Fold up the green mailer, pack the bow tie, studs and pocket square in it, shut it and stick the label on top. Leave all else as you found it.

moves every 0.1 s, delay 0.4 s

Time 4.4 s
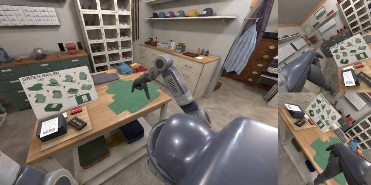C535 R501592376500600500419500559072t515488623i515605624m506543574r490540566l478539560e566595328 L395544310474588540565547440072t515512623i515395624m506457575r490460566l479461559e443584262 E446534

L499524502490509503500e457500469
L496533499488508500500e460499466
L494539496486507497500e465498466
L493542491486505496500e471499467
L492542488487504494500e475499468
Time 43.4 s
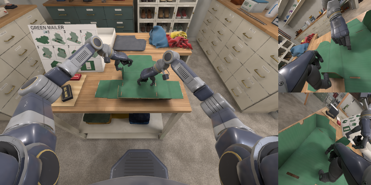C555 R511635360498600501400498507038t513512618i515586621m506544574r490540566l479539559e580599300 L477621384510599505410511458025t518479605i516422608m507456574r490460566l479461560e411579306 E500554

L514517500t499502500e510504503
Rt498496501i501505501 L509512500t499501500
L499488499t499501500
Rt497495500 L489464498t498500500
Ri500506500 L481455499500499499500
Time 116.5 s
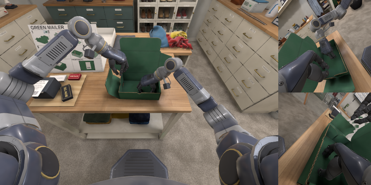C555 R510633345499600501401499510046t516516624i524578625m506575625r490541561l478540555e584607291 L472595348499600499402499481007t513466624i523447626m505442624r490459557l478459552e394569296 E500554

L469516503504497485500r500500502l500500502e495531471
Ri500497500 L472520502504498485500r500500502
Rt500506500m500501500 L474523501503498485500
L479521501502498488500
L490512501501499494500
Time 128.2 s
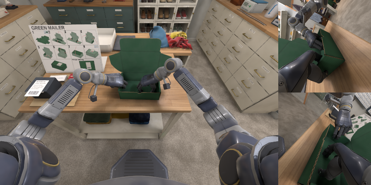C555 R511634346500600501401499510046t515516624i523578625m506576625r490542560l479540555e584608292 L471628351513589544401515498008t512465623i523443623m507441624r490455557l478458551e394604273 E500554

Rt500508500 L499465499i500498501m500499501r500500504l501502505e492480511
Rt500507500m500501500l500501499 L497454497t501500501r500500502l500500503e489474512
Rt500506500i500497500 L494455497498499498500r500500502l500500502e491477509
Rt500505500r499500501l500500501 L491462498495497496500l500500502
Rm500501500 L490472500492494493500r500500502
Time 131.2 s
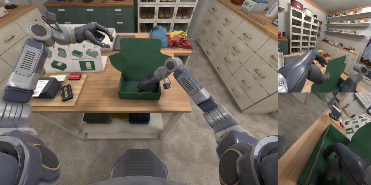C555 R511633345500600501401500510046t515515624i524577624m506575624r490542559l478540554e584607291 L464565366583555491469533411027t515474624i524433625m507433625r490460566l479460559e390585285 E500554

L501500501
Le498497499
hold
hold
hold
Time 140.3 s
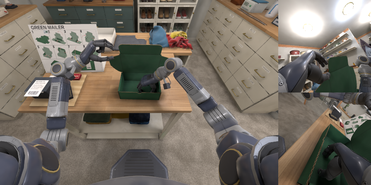C555 R511633345500600501401500510046t515515624i523577624m506574624r490542559l478541554e584607291 L466575360589534528478589461026t515473625i524432625m506433625r490460566l479461560e411619271 E500554

Rt500507500 L503491502482500498500
L503489502483499498500
Rm500499500 L504488502485499498500
L511496502490500499500
L517505502
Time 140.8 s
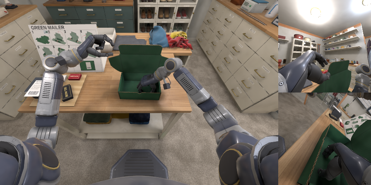C555 R511634345500600501401500510046t515515624i523577624m506575624r490542559l478541554e584607291 L467570360591538518481574436026t515473625i524432625m506433625r490460566l479461560e403613273 E500554

L520508503
L521509503e505503503
L521510503e504503503
Rt500506500m500501500 L519509502e505503503
L512506502
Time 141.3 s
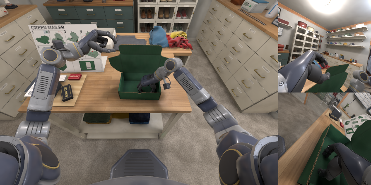C555 R511634345500600501401500510045t515515624i523577624m506574624r490542559l478541554e584607291 L471566360592539508483556419026t515473625i524432625m506433625r490460566l479461560e398607276 E500554

hold
hold
Rt500507500 Lt500496500i500504500m500504500
Rt500508500 Lt500494500i500505500m500505500
Rm500499500 Li500505500m500505500
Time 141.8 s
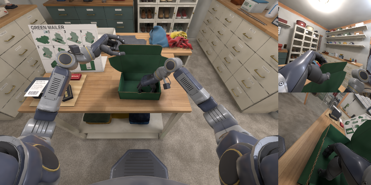C555 R511634345500600500401500510046t515515624i523577624m506575624r490542559l478541554e584607291 L481571361592539509483556419026t515473625i524432625m506433625r490460566l479461560e401608278 E500554

Lt500495500i500506500m500506500
Rr500500499l500500499 Lt500495500i500506500m500505500
Lt500495500i500506500m500506500
Rt500507500 Lt500495500i500506500m500506500
Rm500501500 Lt500495500i500506500m500506500
Lt500495500i500507500m500506500
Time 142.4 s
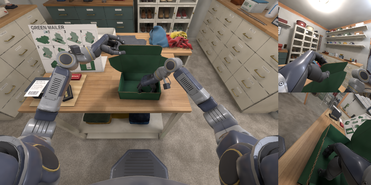C555 R511634345500600500401500510046t515515624i523578624m506574624r490542559l478541554e584607291 L481571361592539509483556419016t515468625i524437626m506438626r490460566l479461560e401608278 E500554

Rt500506500r500500501l501500501 Lt500494498i499505498m500503498
Rt500507500 Lt502478490i497512494m499508494r500500498l500499498
Lt504464480i495518490m498514490r500500497l501500497
Rt500508500m500499500 L501500501t505461476i495521489m498515490
Rr500501499l500500499 Lt505462477r500500497l501500497
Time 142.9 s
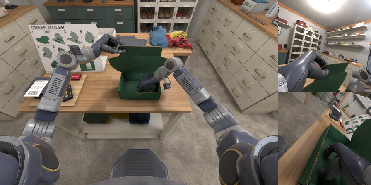C555 R511634345500600500401500510046t515515624i523578624m506574624r490541558l478541553e584607291 L481571361592539509484556419002t515462625i524444627m506447626r490460566l479461560e401608278 E500554

Lt504462478r500500497
Lt504463478i496522489m498515491l500500497
Lr500500497l500500498
Rt500507500m500501500
Lm499514492r500499497l500499498
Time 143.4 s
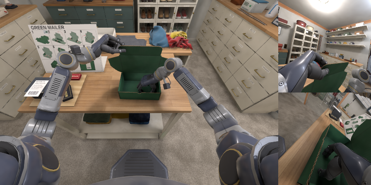C555 R511633345500600500401500510046t515515624i523578624m506574624r490541559l479541554e584607291 L481571361592539509484556419000t516459624i523445625m507449623r490460563l479461557e401608277 E500554

Rt500506500l500500501
Rt500507500r500499501 L500499500
Lt503463478r499499498l500499499
Rt500508500m500499500r499500500
Rl501500499
Lr500498499l500499499
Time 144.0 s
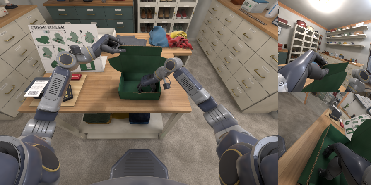C555 R511633345500600500401500510046t515515624i523578624m506575624r490542559l478540553e584607291 L481571361592539509484556419000t516459624i523446625m506450623r491459558l479460553e401608277 E500554

L500500500503502500500
L500501499509504501500
Rt500507500m500501501 L500503498513506502500
Rl500500501 L500505498514507502500
Rt500506500 L500506499515507502500
Rr500500501 L500506500515507502500
Rt500505500 L500507500515506503500t501463478m499513493
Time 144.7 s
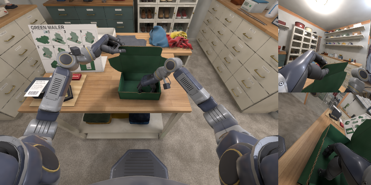C555 R511633345500600500401500510045t515516624i524578624m506574624r490542559l479540553e584607291 L481571361592539509481561423000t516460624i523445625m506450624r490457556l478458551e403610278 E500554

Rr500499501l501500501 L501508500515505504500
L501509501515504504500
Rr500499501 L501511503515504504500t499463478i495525488m500510494e504499505
Ri500498500m500502500 L501512505515504505500
Rt500504500r500500501l500500501 L502514506515504505500t497464479
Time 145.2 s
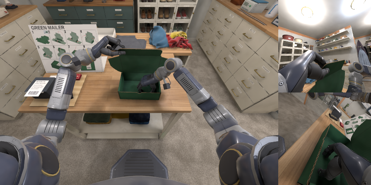C555 R511634345500600501401500510045t515516624i523578625m506574625r490542560l478540554e584607291 L481572359591539509471579446000t519459624i524444626m506451623r490457556l478458551e409614280 E500554

L502515506512503505500t494466479i495527486
Rt501506500i500497500m501500500
Rt501508500i500496501m500499500r500500499l501500499
Rt501509500i500495501m500498500r500501497l501501498 L502510504499501502500t492466480i494527487
hold
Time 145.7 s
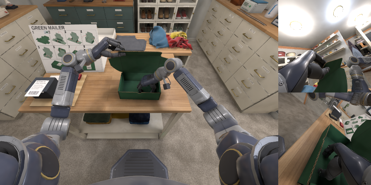C555 R511634346500600501401500510045t515516624i523578624m506575625r490541561l479540555e584608292 L480574360590540515464590474000t522457623i523442627m507450624r490457556l478458551e412614283 E500554

Rr500501497l500501498
Rt501507500i500496500m500501500 Lt491466479i493526487
Ri500497500r500500499
Rt500505500m500502500r500500501l500499501 Lt490465479i493525488m498511494
Rt500504500i500498500r500499502l501499502 L502511504501500502500
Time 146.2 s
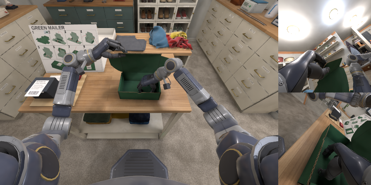C555 R511634346499600501401499510045t515516624i523578625m506573624r490542559l479541554e584608291 L480575360590540517463591480000t522458623i525442626m507450624r490457556l478458551e413614283 E500554

Rt500503500m500502500r500499503l501499503 L502515504507500500500
Rr500499503 L502516504511500499500t490466479m499512494
Rt501505500i500497500m500500501 L502517505512499499500
Rt501508500i500496500m500498500r500500499 L502518506511498498500t491466479m500515493
Rt501510500m500497500r500501498l500500498 L502519507510497498500t492466479m502516491
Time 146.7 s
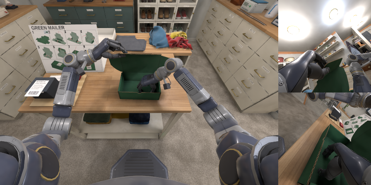C555 R511634346499600501401499510045t515516624i523578625m506575624r490542558l478541553e584608291 L480576360590540517463591480000t521458624i525443626m507450624r490457556l478458551e414615283 E500554

Rt501509500r500500497 L502520507511496499500
Rm500499500r500501497 L502520507512496499500t493466480i494522489m501519490
Rt500507500i500496500m500501500l500501498 L502519507512496500500
Rt500505500i500497500r500501500l500501500 L502519507512496501500e503503499
Rt500504500m500502500r500500502l500500501 L502517506508496502500t497467481m499522488e501502499
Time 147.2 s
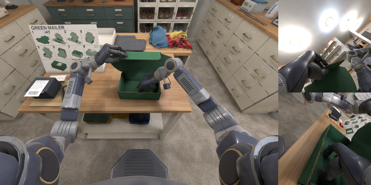C555 R511634345499600501401499510045t515516624i523578625m506575625r490541560l479540555e584608291 L481581362591528530470596502000t517458623i524445626m504446625r490457556l478458551e420620280 E500554

Rt500503500i500498500r500499503l501499502 L502514505502498503500
Rr500499503l501499502 Lt500468482m498524487
Rt501505500
Rt501507500i500497500m500499500
Rt501508500i500496500r500501498l500500499 Lt500483493i496511496m498513494
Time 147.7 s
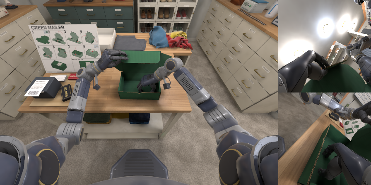C555 R511633346500600501401499510045t515516624i523578625m506575625r490542559l478541553e584607292 L481586364589514543474594523000t511458623i525446626m506442627r490457556l478458551e424622279 E500554

Rl500501498 Lt499500500i499500500m499500500
Rm500499500 L502508503t500501500i500498500m499499500
Rr499500498 Lt500503500i501498500m500498500
Lt501504499i501497499m500498499
Rt500507500i500497500 Lt502509500i500493499m500495498r500501502l500501501
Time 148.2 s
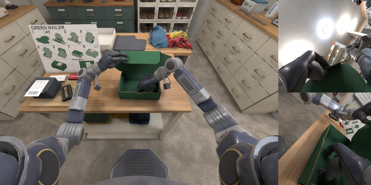C555 R511633345499600501401499510046t515516624i523578625m506575625r490541561l479540555e584607291 L481587364589513543475594524000t510457623i525446625m508442627r490457556l478458551e425622279 E500554

Rt500506500m500501500r500500501 Lt503512501i500489499m499492498r500503504l500500503
Lt503511502i498489499m499493498r500501505l500501504
Rt500505500l500499501 Lt503507501r500501503l501503504
Rr500500501 Li497497499m499500499r500499504l501502505
Rt500506500 L495500499
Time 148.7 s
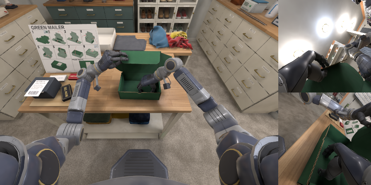C555 R511633345500600501401500510045t515516624i523578625m506574625r490542558l478541553e584607291 L481588364589515544473593523008t510461623i526441626m507437627r490457556l478458551e424622279 E500554

Rl501500500 L484496496i498502500m500503499r500499503
Rt500507500 L475493493i499504500m500505499r500500502l500500502
Rt500508500i500496500m500499500r500500499 L472492491i499506501m500505500
Rl500501499 L479494494i500506500m500505500r500501501
Rr500501498 L491498498i500506500m500502501r500501501
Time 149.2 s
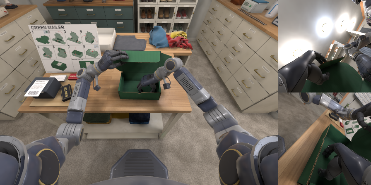C555 R511633345500600501401500510046t515516624i523578625m506575624r490542560l478540554e584607291 L481588364589516543472593522031t514473624i523427625m506428625r490459562l479461557e424622278 E500554

Rl500501499 Li500505500m500500501
Li501502500r500501501
Rt500507500 Li501500500
Li501499500
Rt500506500m500501500r500499501l501499500 L500500500
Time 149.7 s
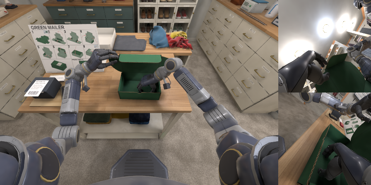C555 R511633345500600501401500510045t515516624i524578625m506574624r490542559l478541553e584607291 L469584360588517543471593522026t514473624i522432625m506434625r490459565l478461559e421622276 E500554

Rl501499501 L486500499
L465500497e486494498
Rl500500501 L458499496496498503500
Rt500507500m500499500 L465498496491495508500
R502502499t500508500 L472495497488493511500
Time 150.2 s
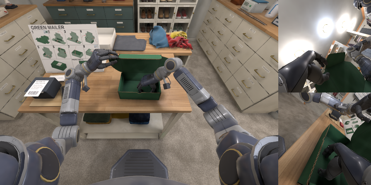C555 R511633345500600501401500510045t515516624i524578625m506574624r490542558l478541553e584607291 L469584360589517543471593522025t514473624i523434625m506433625r490460566l478461560e421622276 E500554

R502481499r500500499l500500499 L475494497487492511500
R503458499t500503500 L475494495487492511500
R505446498t500494501i500502501m500503501r500499504l500499503 L474493493488492511500e478489491
R509455497499503502500i500503501 L474492492488492510500
R509476498498504502500 L483495495492495507500
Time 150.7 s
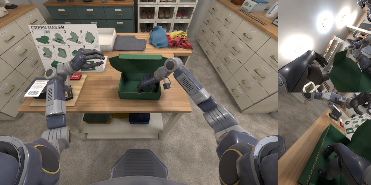C555 R511633345500600500400500510042t515519624i524577625m506574624r490542559l478540554e584607291 L450584358583531546461592509025t514473624i523433625m506433625r490460566l478461560e412620272 E500554

R505494500499503501500r500500502l501500502 L495499499497498503500
Rm500501500r500500502
Rr500500502l501500502
Rr500500502l500500502
R501498498 L499498498500500501500
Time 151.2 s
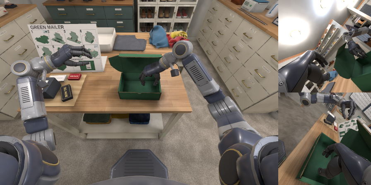C555 R514612344498600499401498513045t515517625i524577626m506577625r490540563l478539557e586599296 L436582355568555547445582483026t514473624i523433625m506433625r490460566l478461560e402614267 E500554

R506493498499502502500 L494496498498497503500
R511487499497506503500 L488494497495495506500
R516488499495510505500 L482493496491494508500
R520491499494513507500 L477493495489493510500
R521493499494515508500 L475493495488492511500
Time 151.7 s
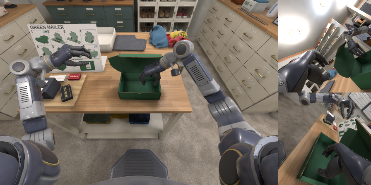C555 R514612344498600498401498514046t515516625i524577626m506578625r490541565l479539559e586599295 L436582355568556547445581482026t514473624i523433625m506433625r490460566l478461560e401614267 E500554

R522494499494515508500 L475494496487492511500
R522495499493515508500 L475494496487492511500e478472498
R522495500493515507500 L475494496488492511500e479470498
R522494501494515507500 L475495496488492511500
R521493501494515508500 L475495497487493510500
